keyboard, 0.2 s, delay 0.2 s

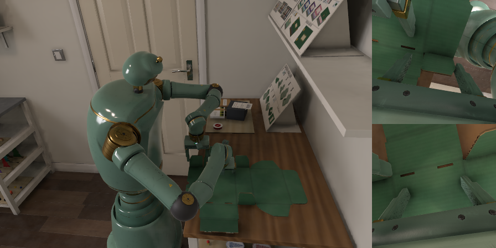R 106 827 956, 6 86 50, 99 0 -11, 100. L 2 793 1013, 1 100 1, -99 1 11, 83. Base. Camera 845, -4 51 86, 100 7 0

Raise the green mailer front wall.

L> d15 r10 s2
